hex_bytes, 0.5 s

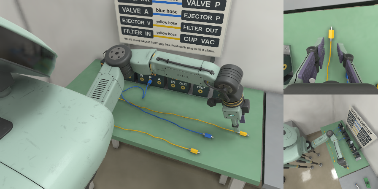R 314 628 552, 35 93 13, -39 27 -88, 29. Base. Camera 699, -4 65 76, 100 6 0

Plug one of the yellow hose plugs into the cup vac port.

83F7B8A244E959C7DCC31800800800
